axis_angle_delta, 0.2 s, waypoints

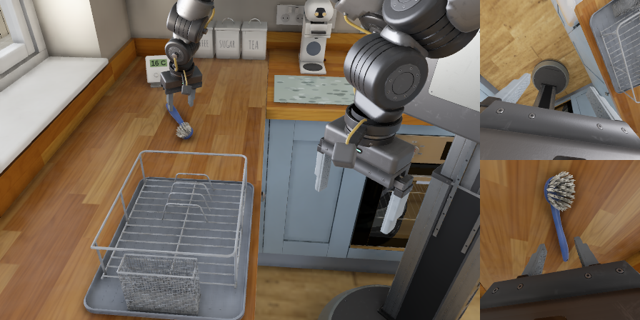R 324 -737 77, -7 -31 -95, 98 -21 0, 55. L 455 -39 230, 0 0 -100, 0 -100 0, 110. Camera 863 176 613, -53 -62 -58, -76 65 0

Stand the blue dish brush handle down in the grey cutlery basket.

right position: 0.0 -0.4 -2.9; rotation: 0.74 -0.43 -0.52 0.1
left position: 0.0 -0.1 0.0
